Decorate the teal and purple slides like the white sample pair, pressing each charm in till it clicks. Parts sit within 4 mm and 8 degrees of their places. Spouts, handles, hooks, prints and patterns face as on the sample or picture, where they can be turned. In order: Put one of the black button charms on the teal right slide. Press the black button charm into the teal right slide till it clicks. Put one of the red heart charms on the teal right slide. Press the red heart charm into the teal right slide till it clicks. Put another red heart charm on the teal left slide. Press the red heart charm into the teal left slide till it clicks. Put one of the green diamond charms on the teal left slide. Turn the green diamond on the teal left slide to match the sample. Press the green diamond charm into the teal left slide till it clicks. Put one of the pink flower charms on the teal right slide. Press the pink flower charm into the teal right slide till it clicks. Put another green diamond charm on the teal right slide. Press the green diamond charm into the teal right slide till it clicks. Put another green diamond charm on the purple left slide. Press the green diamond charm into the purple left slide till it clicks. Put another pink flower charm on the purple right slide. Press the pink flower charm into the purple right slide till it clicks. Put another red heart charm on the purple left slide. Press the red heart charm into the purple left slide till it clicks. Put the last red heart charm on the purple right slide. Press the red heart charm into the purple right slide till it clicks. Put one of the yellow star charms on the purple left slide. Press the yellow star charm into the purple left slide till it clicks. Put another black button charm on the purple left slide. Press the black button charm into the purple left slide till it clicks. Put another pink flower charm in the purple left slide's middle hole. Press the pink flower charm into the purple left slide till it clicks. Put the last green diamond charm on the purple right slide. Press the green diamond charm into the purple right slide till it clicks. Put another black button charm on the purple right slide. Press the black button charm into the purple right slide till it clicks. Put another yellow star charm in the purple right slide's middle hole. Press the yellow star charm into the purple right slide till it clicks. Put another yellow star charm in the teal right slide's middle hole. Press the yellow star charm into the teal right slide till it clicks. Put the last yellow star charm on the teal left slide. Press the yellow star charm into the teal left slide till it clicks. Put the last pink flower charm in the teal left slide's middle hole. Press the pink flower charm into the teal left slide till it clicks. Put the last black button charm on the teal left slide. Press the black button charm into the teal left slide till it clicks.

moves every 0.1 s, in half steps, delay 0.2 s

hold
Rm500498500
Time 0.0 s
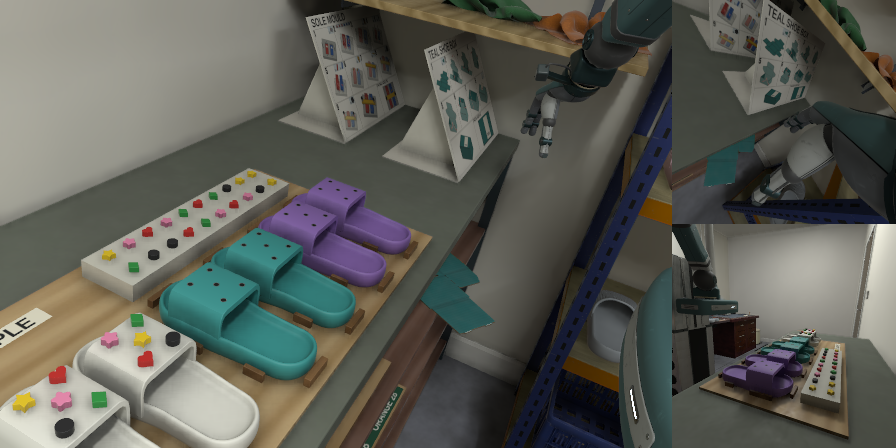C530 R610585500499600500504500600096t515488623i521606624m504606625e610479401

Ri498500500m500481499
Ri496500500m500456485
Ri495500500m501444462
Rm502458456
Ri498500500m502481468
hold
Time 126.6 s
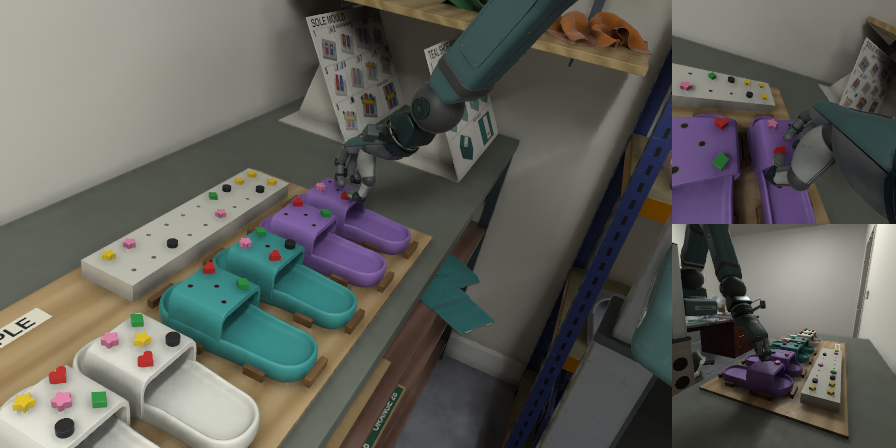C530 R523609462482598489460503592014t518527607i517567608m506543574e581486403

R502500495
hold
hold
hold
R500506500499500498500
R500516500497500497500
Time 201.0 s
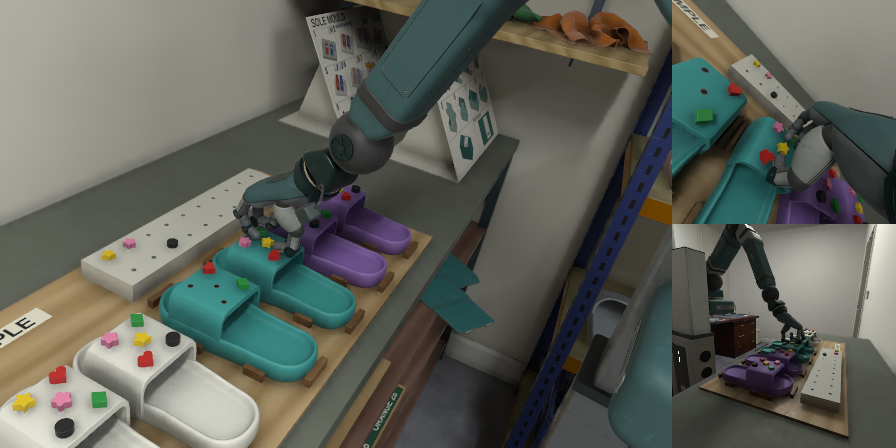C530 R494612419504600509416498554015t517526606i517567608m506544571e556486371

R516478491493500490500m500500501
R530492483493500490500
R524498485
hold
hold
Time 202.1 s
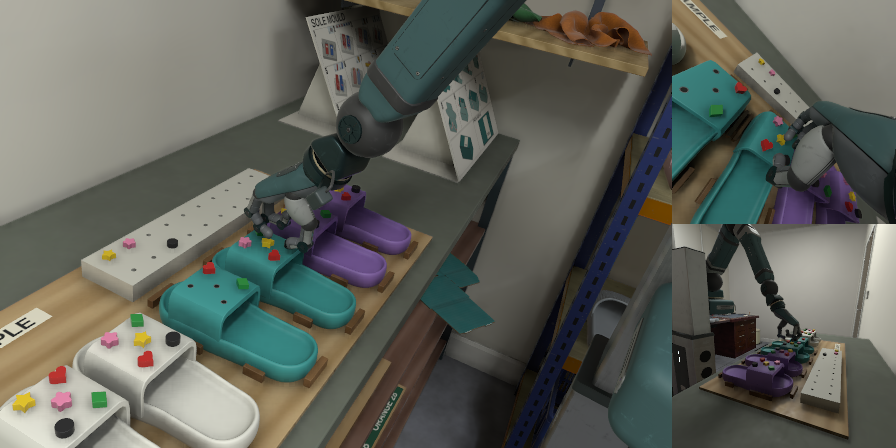C530 R499609416510599504416506554014t517526606i517567608m506543574e559482369

R500534500492500492500
R502548499488500488500i500500501
R503546497490500487500
R508536492494500492500
R511504491502498499500i498507510
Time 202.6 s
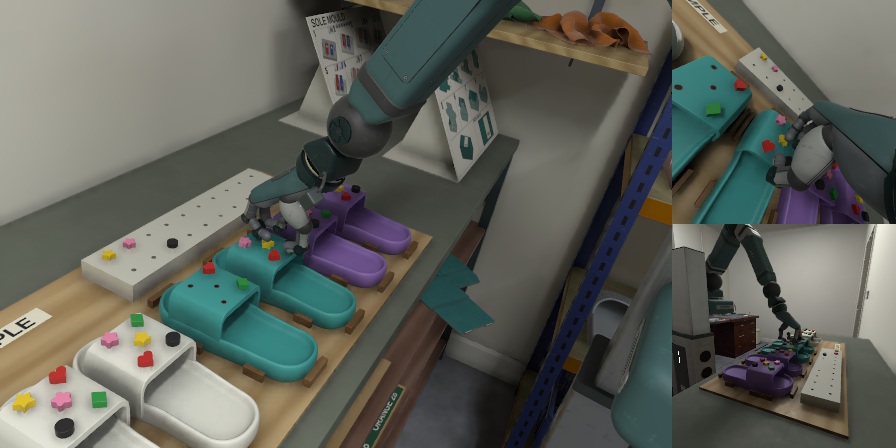C530 R498612417514599500417512554011t517526606i519562600m506543574e556486371

R509476492507498506500i497509511
R484472494508496508500i498509509
R452478499504494505500i499504503
R425490498500494504500i501499498
R406496495500492504500i501497497
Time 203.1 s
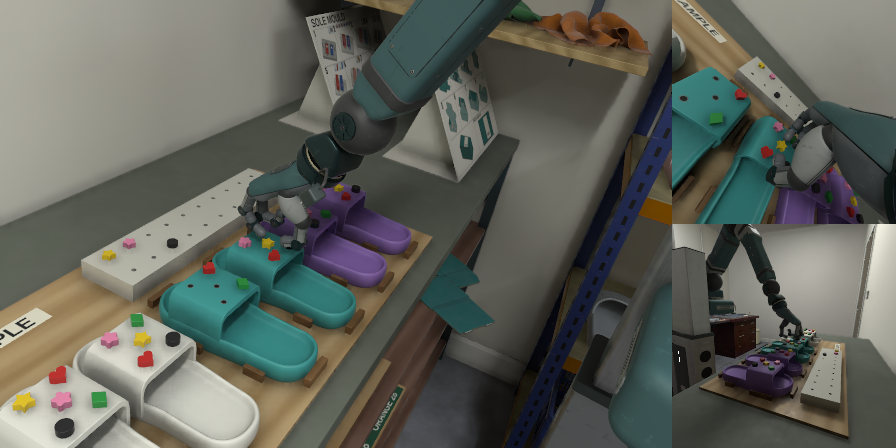C530 R494607416509600504415505553016t517526606i516571611m506543574e557483368

R398498492500492504500i501497497
R396502491500492504500
R396508491500492504500
R398512490500494504500
R398516490498494505500
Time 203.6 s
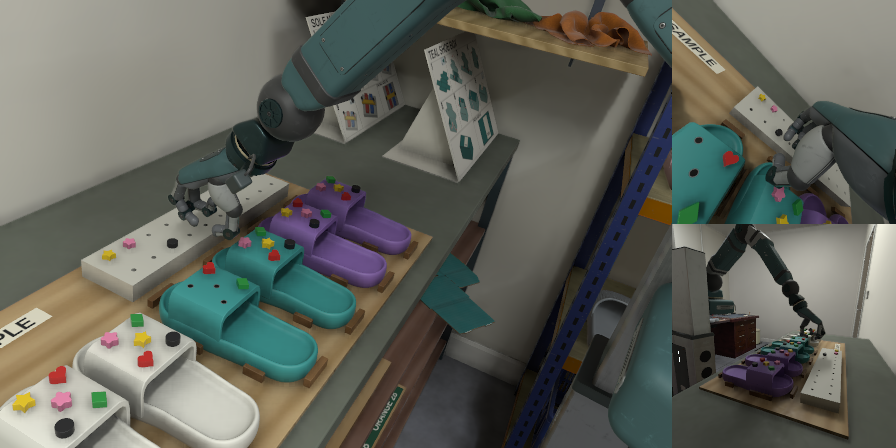C530 R468608414506600504412503547014t518526606i518567608m506543574e546493368

R403524492501496506500
R414534492501496506500
R430540493501498506500
R454540494498500505500
R477536497498502505500
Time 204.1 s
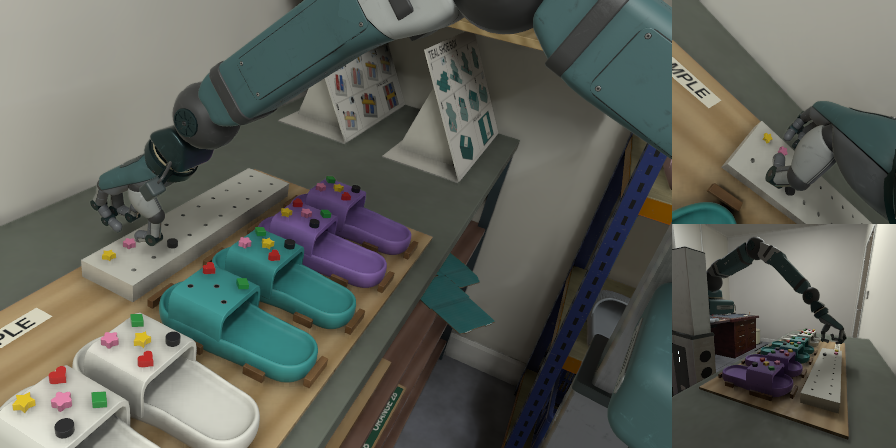C530 R444615413502600503410500543014t518526606i518567608m506543574e535511368

R493522499500502504500
hold
hold
hold
R500500500
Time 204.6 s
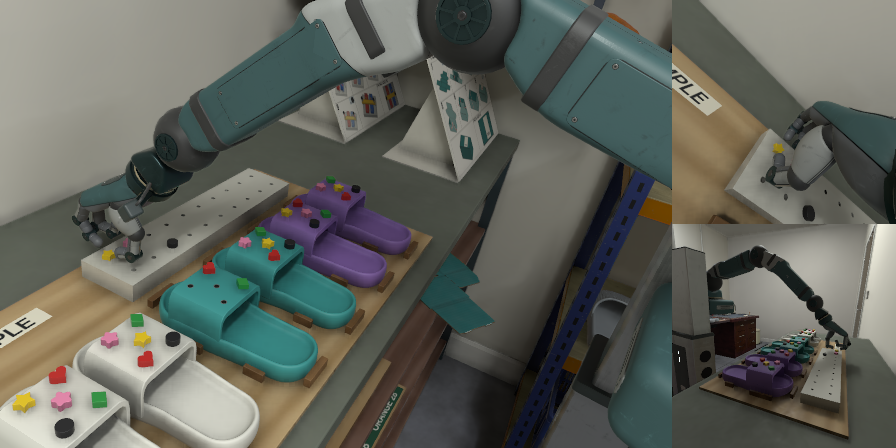C530 R441620412499600503410498544014t518526606i518567608m506543574e533516368

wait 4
R498514501t500504500i500495500
R496526502
R496522502i500495500
Rt500503500i501495500
R500504500i501495500
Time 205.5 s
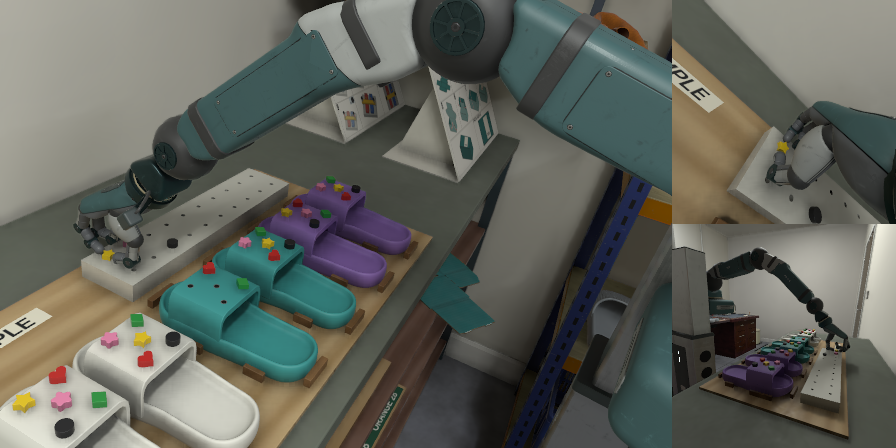C530 R441622413499600503410498544009t518529606i518563607m506543574e532519368

R500502500t500503500
Rt500498500i500497500
Rt500501499i500498499
Rt500503498i500497498m500500497
hold
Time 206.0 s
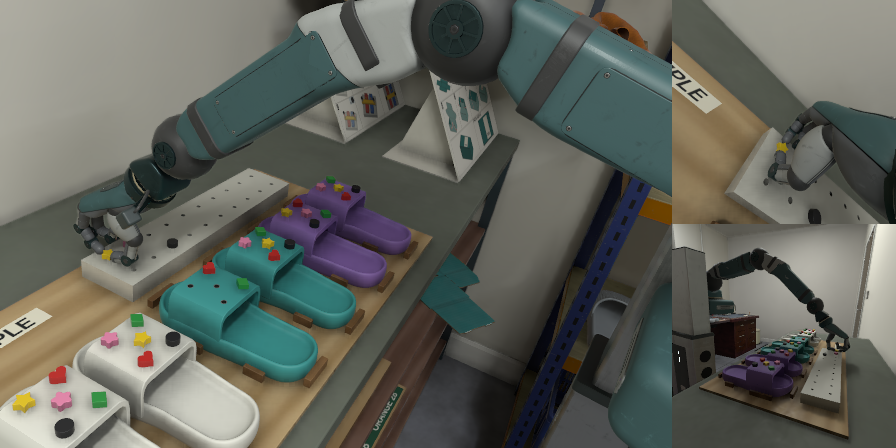C530 R440622413499600503410498544007t517530607i518560608m506543574e532519368

Ri501496499m500500497
R502500499m500500497
R502494499m500500497
R502484499m500500497
R503466497m500500497
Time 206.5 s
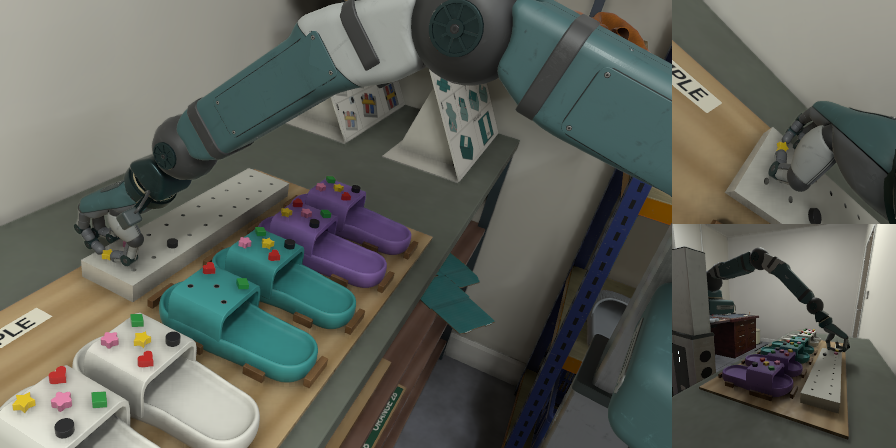C530 R441622413499600503410498544005t517532606i518560608m507543569e532518368

R508454494t501500500i500497499m500501498
R528446484
R547442473m500500501
R566450461t499501499
R576468454498500501500
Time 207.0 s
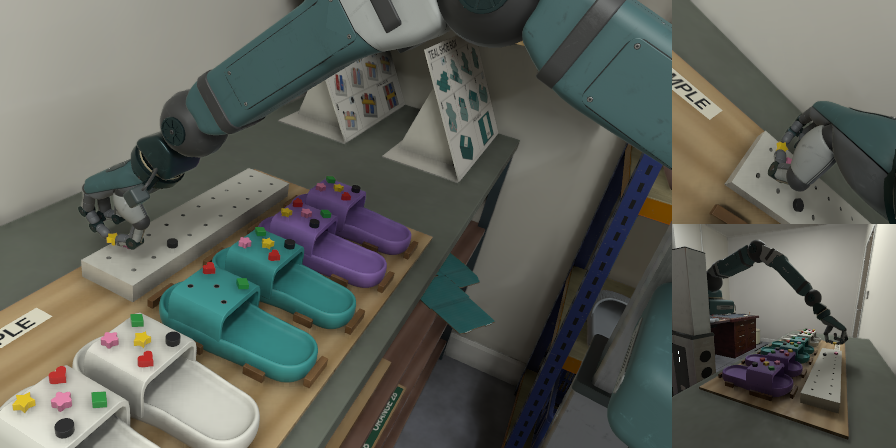C530 R446611409499600503410498544006t518531607i518560608m507544566e537505366

R579484451
R579494451t500502499i501496498
R574500455m500500499
R567504458
R551506467t500502499m500501498
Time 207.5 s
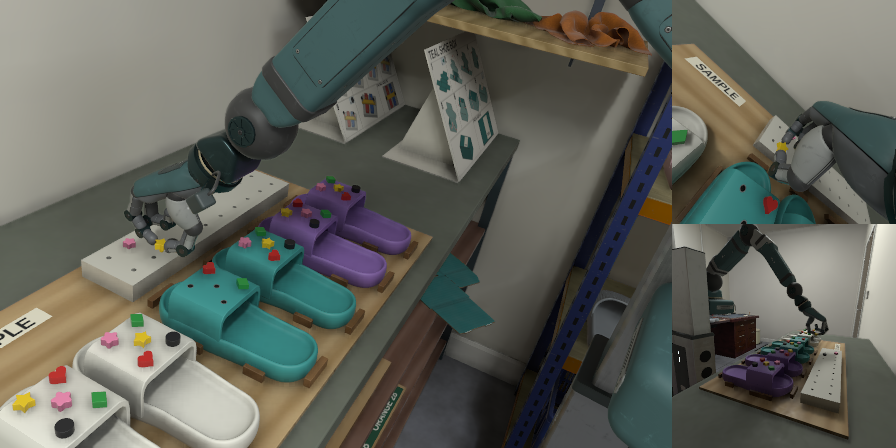C530 R466606397498600502410497544005t518532606i518560608m507544567e547488360

R536506478t500501499i500497498
R518504490m500500501
hold
hold
Rm500500501
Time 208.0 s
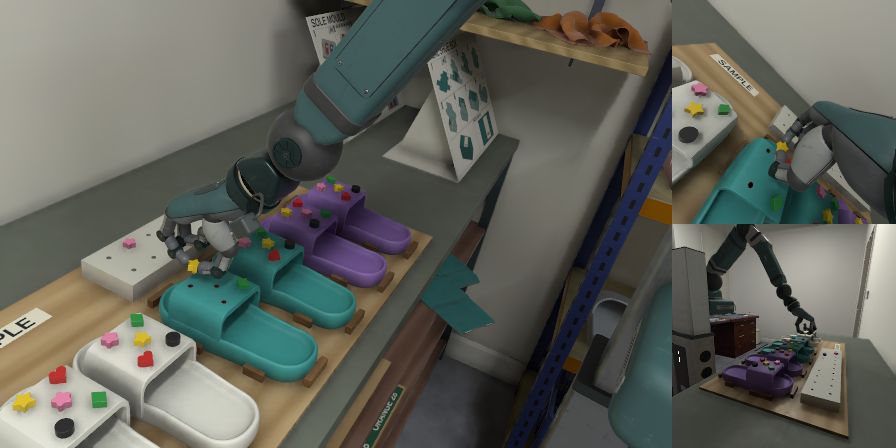C530 R474607392498600502410498544005t518532606i518560608m507544567e549484358

hold
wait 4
R499510492498500501500
R497518488
R498520490
R498516496
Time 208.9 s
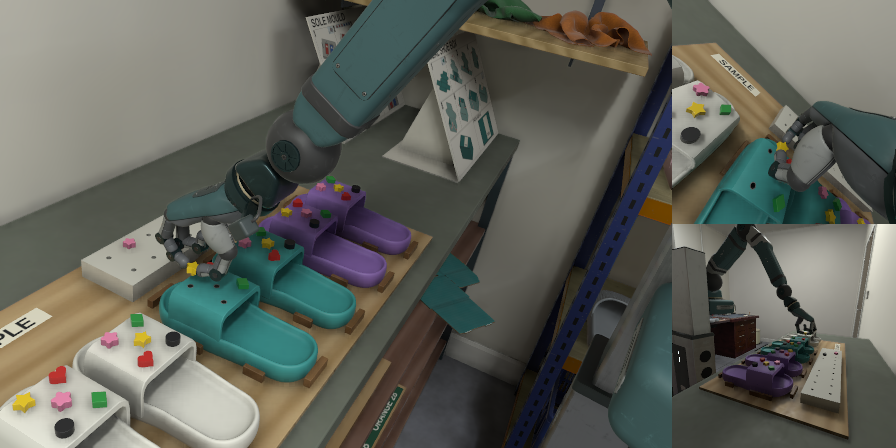C530 R474609391498600501410498544005t518532606i518560608m507544567e548485358

R500514500
R500512500
R500508500
hold
hold
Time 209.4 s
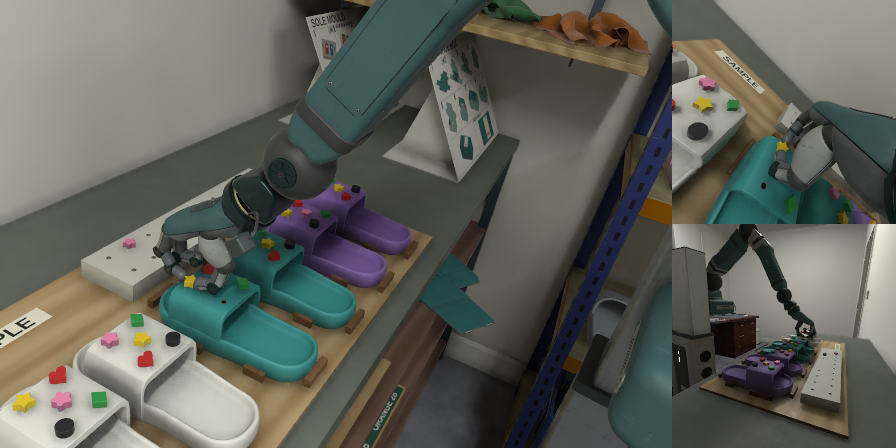C530 R474612391498600501410498544005t518532606i518560608m507544567e547488359

hold
hold
Ri500498500
Rt499500500i500499500
Rt500498500i500502500
Rt500495501i500504499
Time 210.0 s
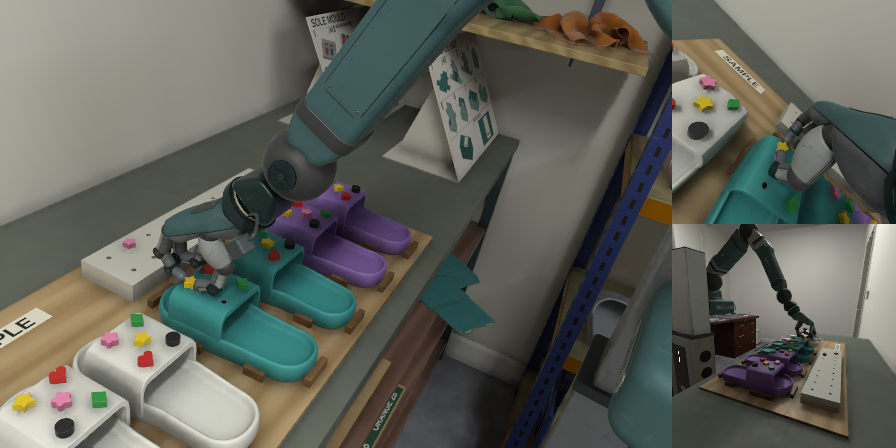C530 R474612391498600501410498544006t518532606i518561608m507544567e547488359

Rt500495500i500505500
Rt500497500i499504500
Rm500500503
Rm500500505
R500492500499500498500i500501500m500500505
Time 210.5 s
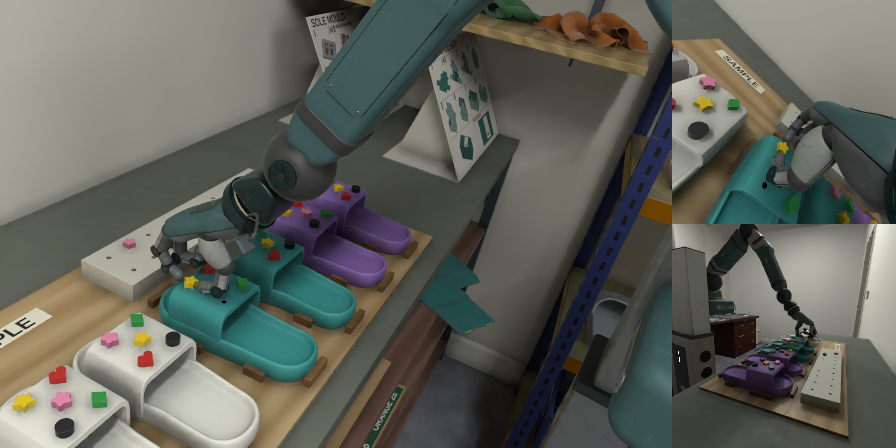C530 R474612391498600501410498544013t518527607i517566608m507544568e547488359

R500480500495500493500m500500504
R508476494493500490500
R526486484493500490500
R530496483497500493500
R519500489
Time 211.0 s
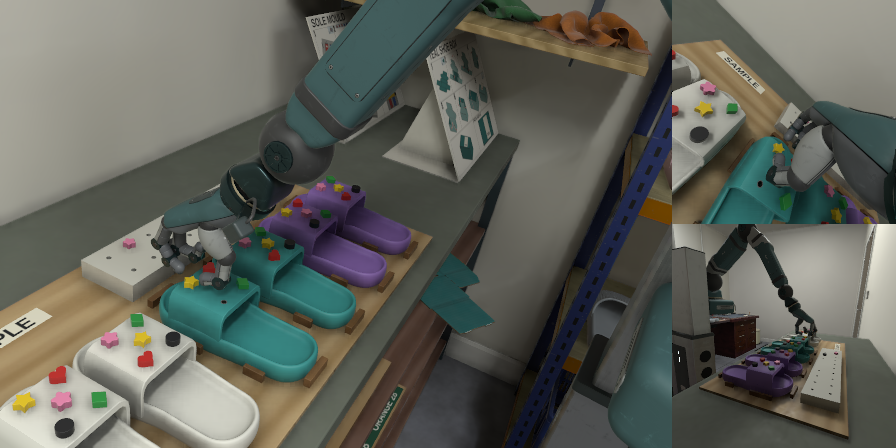C530 R476609389504600498410504544014t518527607i517567608m507544574e549485358

R506500498499500498500
hold
hold
hold
R500506500
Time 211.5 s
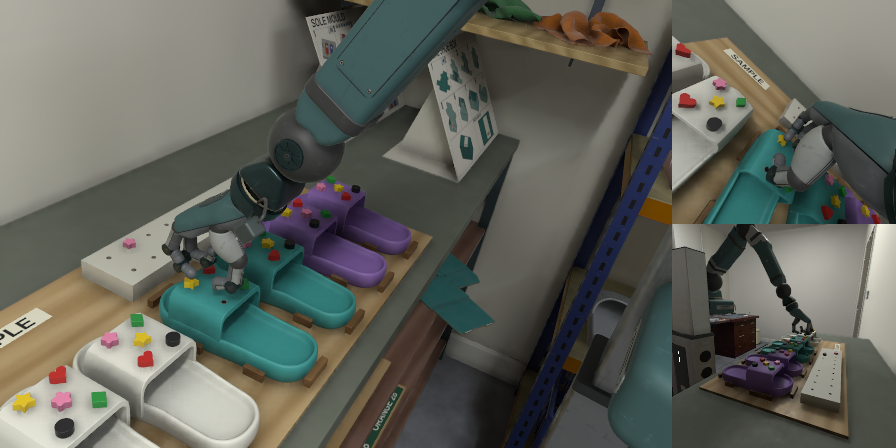C530 R478609388506600497411506544014t518527607i517567608m507544574e550484357

R500516500498500496500
R498534501495500489500
R499548498493500483500
R503546497494500485500
R508536494496500491500
R512504493503498501500i498506508
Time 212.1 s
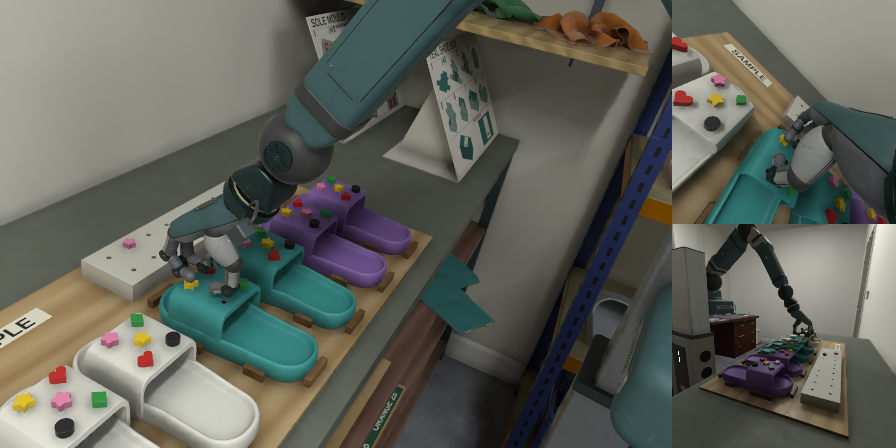C530 R477612389510599494411512544011t518527607i519562600m507544574e547487359

R508476494506498508500i498508509
R490470513506498508500i498508509
R467476538504500505500i499503504
R447490560503502503500i500499499
R434498570505502502500i501497497
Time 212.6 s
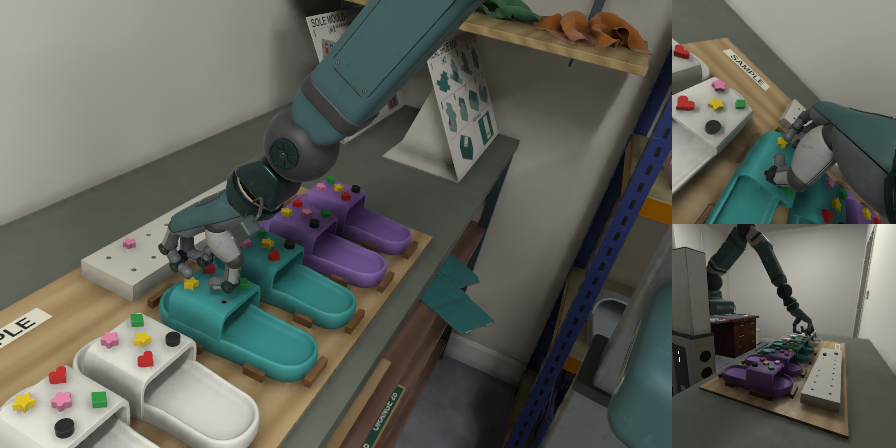C530 R476608390505600498410506544015t518527607i517570610m507544574e549485358

R429502572
R428506575505500502500
R430516574506502504500
R433526571
R441536560506500504500
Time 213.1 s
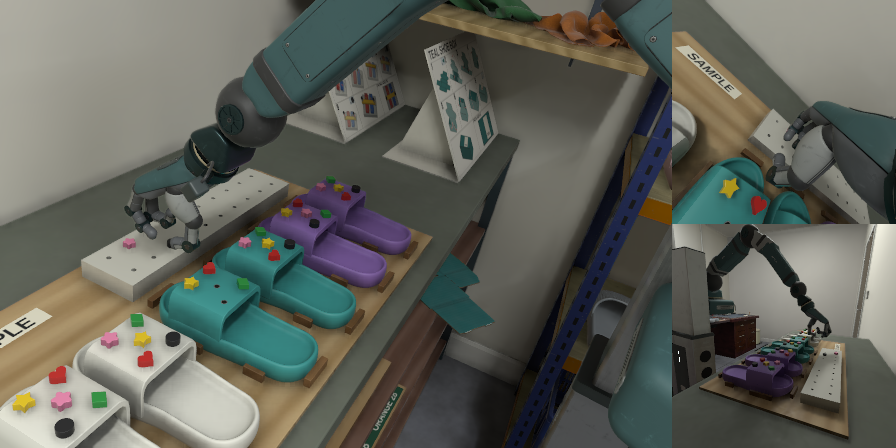C530 R458608408504600501411503545014t518527606i517568608m507544574e541499366

R454542550506498504500
R470542532506498504500
R485538515506498504500
R495522504
hold
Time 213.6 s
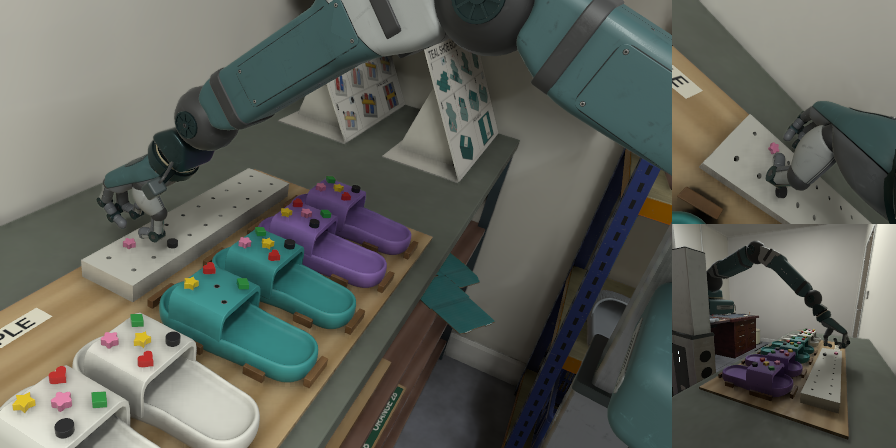C530 R446618421502600505411499545014t518527607i517568608m507544574e535516372

hold
R500500500500500500500
hold
hold
hold
